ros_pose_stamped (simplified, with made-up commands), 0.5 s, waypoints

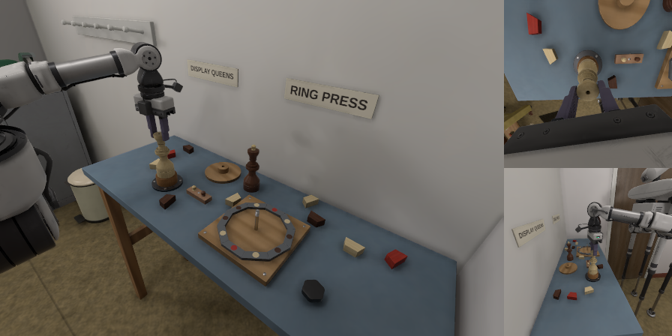R 683 192 183, 1 0 -100, 1 -100 0, 37. Base. Camera 189 -365 498, 77 36 -52, 45 -89 5
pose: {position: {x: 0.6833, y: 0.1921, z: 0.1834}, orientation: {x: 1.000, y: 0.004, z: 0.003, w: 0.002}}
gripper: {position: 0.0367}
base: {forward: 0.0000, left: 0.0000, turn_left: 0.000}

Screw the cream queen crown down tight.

pose: {position: {x: 0.6834, y: 0.1920, z: 0.1835}, orientation: {x: 0.846, y: -0.533, z: 0.001, w: -0.001}}
gripper: {position: 0.0268}
base: {forward: -0.0001, left: 0.0001, turn_left: 0.000}
